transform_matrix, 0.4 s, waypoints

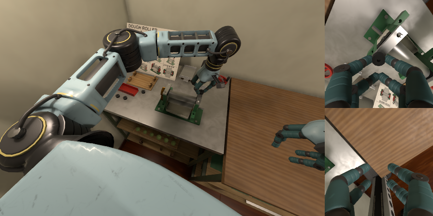R 370 -266 214, 0 0 -100, -51 -86 0, 32, tips 19 -24 131, 19 24 131, -19 24 131, -19 -25 131. L 529 51 174, 8 9 -99, -72 69 0, 19, tips 19 17 131, 19 -18 131, -19 -6 127, -19 6 127. Base. Head 29 56. Camera 116 32 557, 49 27 -83, 48 -88 0
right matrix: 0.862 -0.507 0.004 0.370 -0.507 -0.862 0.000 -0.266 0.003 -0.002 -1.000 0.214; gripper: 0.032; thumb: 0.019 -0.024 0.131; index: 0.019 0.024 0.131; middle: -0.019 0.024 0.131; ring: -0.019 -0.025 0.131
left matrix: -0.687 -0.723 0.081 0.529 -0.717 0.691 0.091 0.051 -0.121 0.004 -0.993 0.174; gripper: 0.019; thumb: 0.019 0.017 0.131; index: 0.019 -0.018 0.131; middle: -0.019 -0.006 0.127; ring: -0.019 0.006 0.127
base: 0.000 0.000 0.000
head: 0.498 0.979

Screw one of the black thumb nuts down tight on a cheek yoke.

right matrix: 0.862 -0.507 0.003 0.371 -0.507 -0.862 -0.001 -0.266 0.003 -0.001 -1.000 0.214; thumb: 0.019 -0.025 0.131; middle: -0.019 0.025 0.131
left matrix: -0.749 -0.657 0.088 0.530 -0.651 0.754 0.083 0.050 -0.121 0.005 -0.993 0.175; gripper: 0.005; thumb: 0.019 0.014 0.130; index: 0.019 -0.014 0.130; middle: -0.019 -0.005 0.127
head: 0.497 0.979
